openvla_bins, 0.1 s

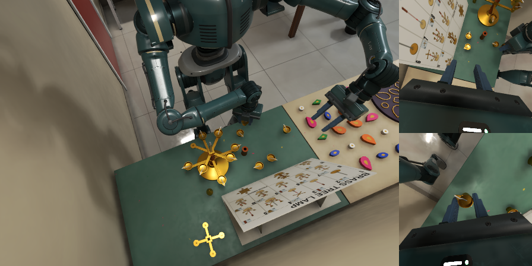R 200 -51 943, 10 45 89, 95 23 -22, 33. L 409 -35 725, -41 60 69, -42 -79 44, 41. Base. Camera 913, -9 -44 -89

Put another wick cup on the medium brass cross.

111 123 120 126 122 118 0 128 128 128 128 128 128 96 128 128 128
